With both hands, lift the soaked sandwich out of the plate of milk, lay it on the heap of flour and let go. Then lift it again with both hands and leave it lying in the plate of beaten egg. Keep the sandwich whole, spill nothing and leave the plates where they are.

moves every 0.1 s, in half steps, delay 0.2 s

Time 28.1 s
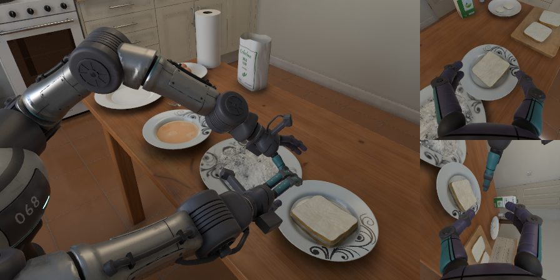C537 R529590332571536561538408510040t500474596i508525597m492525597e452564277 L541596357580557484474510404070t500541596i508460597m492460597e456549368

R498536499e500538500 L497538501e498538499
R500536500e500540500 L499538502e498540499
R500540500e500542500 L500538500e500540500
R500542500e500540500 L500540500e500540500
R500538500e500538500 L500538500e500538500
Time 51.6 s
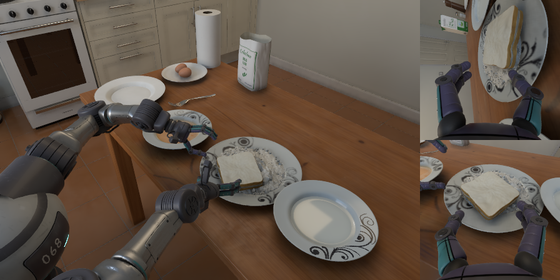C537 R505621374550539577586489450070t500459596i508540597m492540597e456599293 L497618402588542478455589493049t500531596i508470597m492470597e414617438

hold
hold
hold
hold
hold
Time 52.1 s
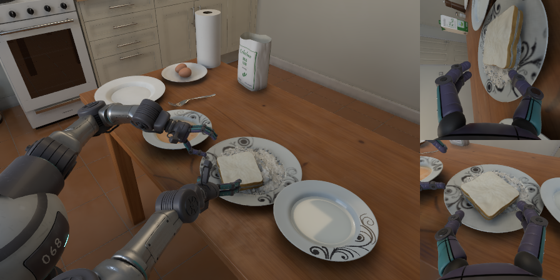C537 R505621374550539577586489450070t500459596i508540597m492540597e456599293 L497618402588542478455589493049t500531596i508470597m492470597e414617438

R505512508501502498500 L502500501500502500500t500498500i500501500m500502500
R513524517501504498500 L503500502500504500500t500496500i500504500m500505500
R517530522500506500500 L505500503500504500500t500496500
R518530525500506500500 L505500503500504500500t500499500i500501500m500501500
R516526524 Lt500495499i500504499m500504499
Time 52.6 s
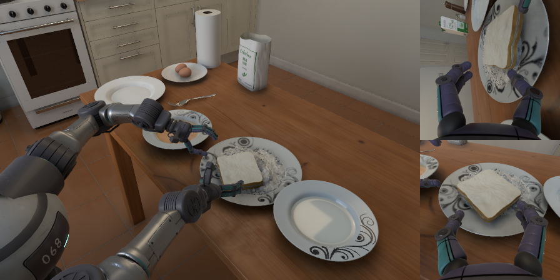C537 R508626377552539576585488448070t500459596i508540597m492540597e456602298 L498618402587542476455589494044t500528596i508472597m492473597e414617438

R514518520 Lt500499500i500501500m500501500
R512510514 Lt500497500i500502500m500502500
R509508512 Lt500501500m500499500
R505504508
Lt500501500
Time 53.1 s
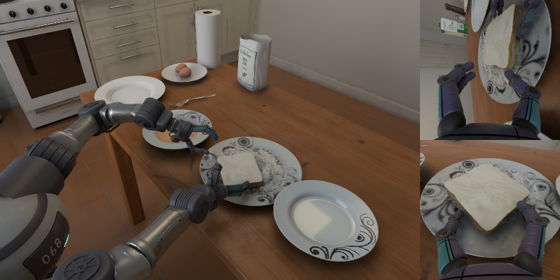C537 R512631382553539575584489447070t500459596i508540597m492540597e454608307 L498618402587542475455589495039t500525596i508475597m492476597e414617438

hold
R500500500
hold
hold
hold
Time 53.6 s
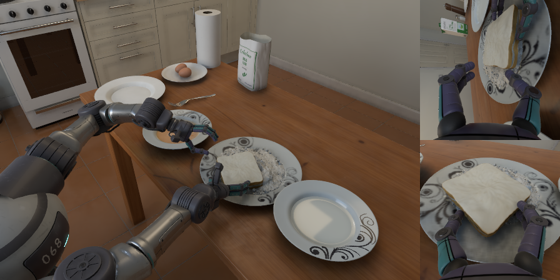C537 R512631382553539575584489447070t500459596i508540597m492540597e453609308 L498618402587542475455589495040t500526596i508475597m492475597e414617438

hold
hold
hold
hold
hold
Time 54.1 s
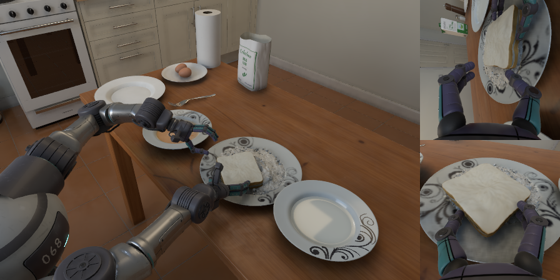C537 R512631382553539575584489447070t500459596i508540597m492540597e453609308 L498618402587542475455589495040t500526596i508475597m492475597e414617438

hold
hold
hold
hold
hold
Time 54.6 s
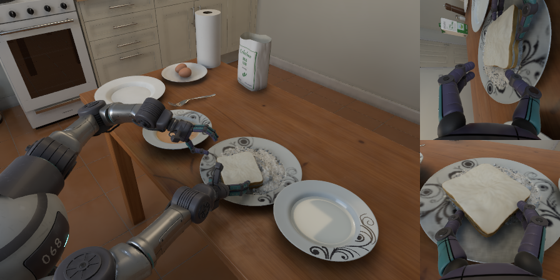C537 R512631382553539575584489447070t500459596i508540597m492540597e453609308 L498618402587542475455589495040t500526596i508475597m492475597e414617438

hold
hold
hold
hold
Rt500503500i500499500m500497500
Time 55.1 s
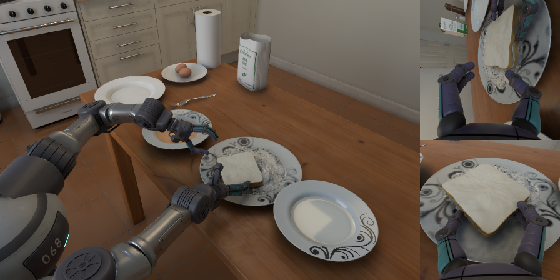C537 R512631382553539575584489447070t500459596i508540597m492540597e453609308 L498618402587542475455589495040t500526596i508475597m492475597e414617438

R501500498t500506500i500495500m500494500
Rt500509500i500492500m500491500
R503500499t500510500i500489500m500489500
Rt500509500i500489500m500488500
R501500498i500489500m500488500
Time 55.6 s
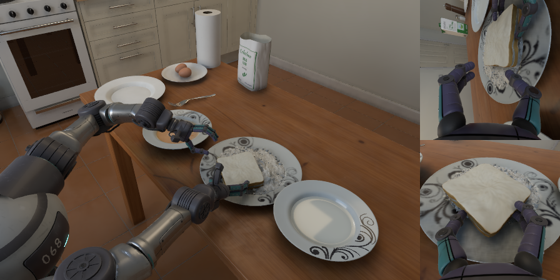C537 R512631382553539575584488447058t500465596i508534597m492534597e453609308 L498618402587542475455589495040t500526596i508475597m492475597e414617438

Rt500507500i500489500m500488500
R503498499t500509500i500489500m500488500
R503498499t500498500i500489500m500488500
R501500498t500504500i500497499m500497499
Rt500511499i500494498m500493498
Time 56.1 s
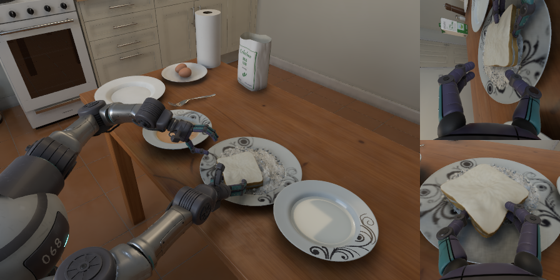C537 R513631382553539575584488447045t500467596i508523598m492524598e453610308 L498618402587542475455589495040t500526596i508475597m492475597e414617438

Rt500516499i500494498m500493498
hold
Ri500494499
Rt500510499i500494499m500491499
Rm500491498
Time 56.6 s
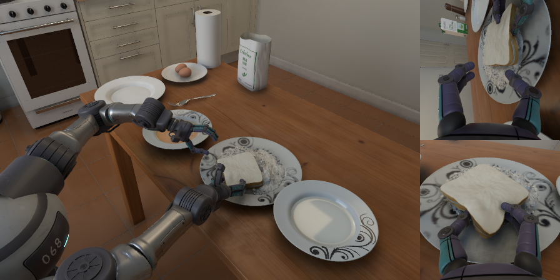C537 R513631382553539575584489447038t500472596i508519596m492523597e453610308 L498618402587542475455589495040t500526596i508475597m492475597e414617438

Rt500509498m500491498
Rt500510498i500495499m500491498
Ri500495499
Ri500495499m500491499
Rt500509499i500495499
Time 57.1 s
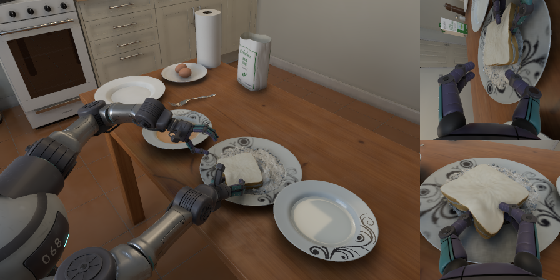C537 R513631382553539575584489447033t500475596i508516596m492521597e453610308 L498618402587542475455589495040t500526596i508475597m492475597e414617438

Ri500495499m500491498
Rm500491498
R500498500t500509499i500495499m500490498
R500494500501500503500
R499488502502500504500t500509498 L501500498
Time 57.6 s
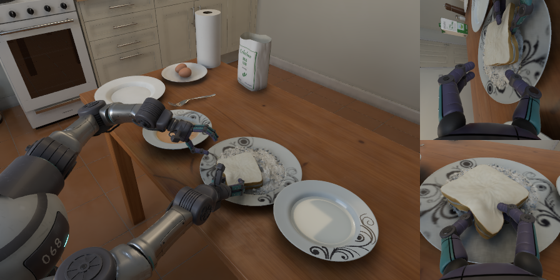C537 R513630382553539575584489447029t500476596i508514596m492520597e453610308 L498618402587542475455589495040t500526596i508475597m492475597e414617438

R498480503502502504500t500509498i500496499 L502502497
R498474503504502505500m500490498 L504502498500498500500
R496472502504502505500t500509498i500497499 L505502496500496500500
R496472502504504505500 L506504494500496500500
R498470503504504505500 L508506491500494500500
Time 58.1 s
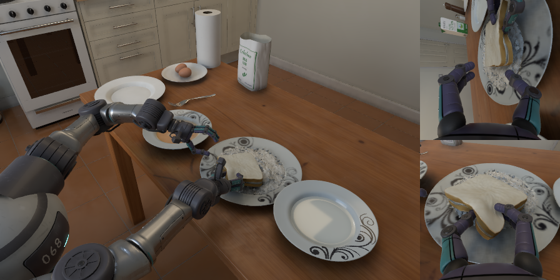C537 R512625382552539576584494445026t500478596i508511595m492520597e453607308 L499618402587542476455589494040t500526596i508475597m492475597e415616438

R498470503504502505500i500498500m500489498 L510506487500492500500
R496474502504502505500 L511508486500490500500
R496476502502502504500t500508498 L514510485500492500500
R499484502501502503500t500509498m500489497 L519508488501494498500
R500492500i500498499 L524506491
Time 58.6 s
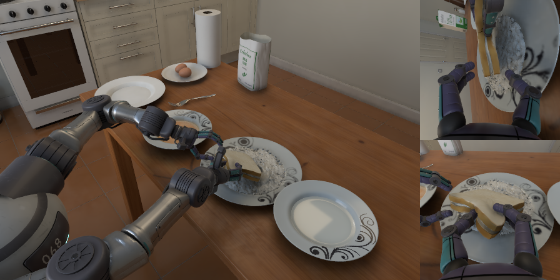C537 R512618383553539575582499443024t500479596i508509595m492519598e453603309 L503621398589542483456589490040t500526596i508475597m492475597e419611438

R500496500502500501500 L530506492
Rm500489497 L535506493
L532504493
L526502495
L515500498
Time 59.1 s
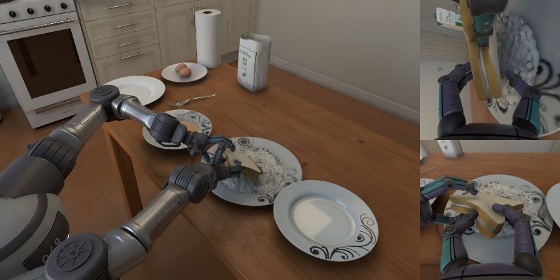C537 R512617383553539576582501443022t500480596i508508595m492518597e452602309 L511623397589542484456589490040t500526596i508475597m492475597e427603436

Rt500508498
hold
hold
hold
Ri500499500
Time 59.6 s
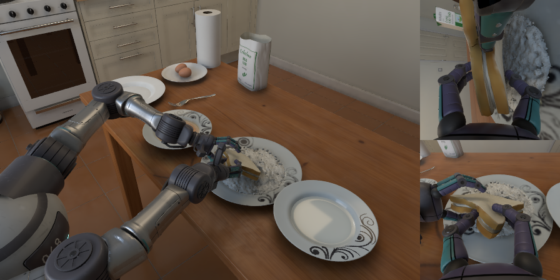C537 R512617383553539576582501443021t500480596i508508595m492518597e452602309 L512623396589542484456589490040t500526596i508475597m492475597e429601435

hold
hold
Rt500508498i500499500m500489497
hold
hold
